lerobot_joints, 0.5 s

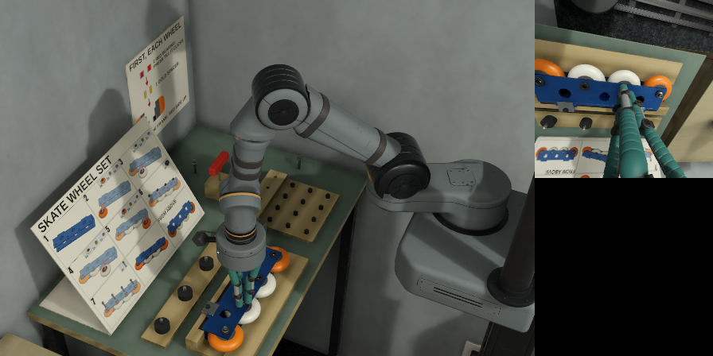R joints -25 -7 45 126 -2 11 157, 452 229 65, -1 0 -100, -79 61 0, 8. Torso joints 899. Base. Camera -27 1135 1304, 32 -68 -66, -90 -43 1
{"j1.pos": -25.4, "j2.pos": -7.3, "j3.pos": 45.1, "j4.pos": 125.8, "j5.pos": -1.9, "j6.pos": 10.9, "j7.pos": 156.8, "grip.pos": 7, "t1.pos": 899.3, "forward.pos": 0.0, "left.pos": 0.0, "turn_left.pos": 0.0}

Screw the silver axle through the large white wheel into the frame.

{"j1.pos": -22.7, "j2.pos": -11.6, "j3.pos": 45.1, "j4.pos": 125.4, "j5.pos": -2.9, "j6.pos": 11.4, "j7.pos": 136.5, "grip.pos": 18, "t1.pos": 899.3, "forward.pos": 0.0, "left.pos": 0.0, "turn_left.pos": 0.0}
